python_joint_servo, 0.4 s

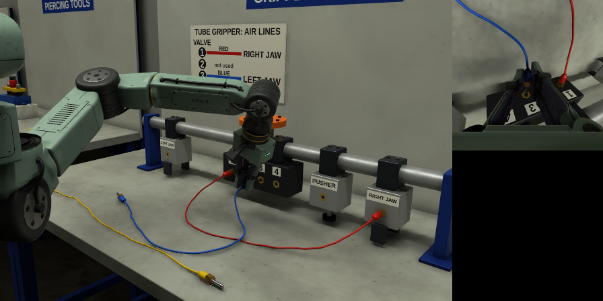R joints -36 113 91 98 -89 -99 -60, 778 -41 908, 24 38 -90, -5 93 38, 12. Torso joints 580. Base. Camera -12 -702 1263, 71 65 -26, 68 -74 0
arm.servo_j([-0.625, 1.964, 1.580, 1.702, -1.553, -1.734, -1.050])
arm.gripper.move(0.012)
torso.move(0.580)
base.move(0.000, 0.000, 0.000)

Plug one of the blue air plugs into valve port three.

arm.servo_j([-0.583, 1.964, 1.614, 1.609, -1.540, -1.712, -0.994])
arm.gripper.move(0.000)
